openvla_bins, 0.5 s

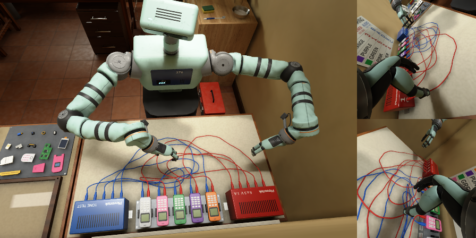R -54 152 787, -4 52 86, 97 21 -8, 54, tips 13 6 105, 20 72 105, 6 73 105. L 351 132 816, -4 51 86, 93 -31 22, 55, tips 12 -5 104, 20 -72 106, 6 -73 105. Base. Camera 892, 4 -51 -86

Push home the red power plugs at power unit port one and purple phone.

41 123 132 125 157 176 174 128 128 128 128 128 128 128 128 128 117 119 137 130 99 80 175 128 128 128 128 128 128 128 128 128 128 128 128
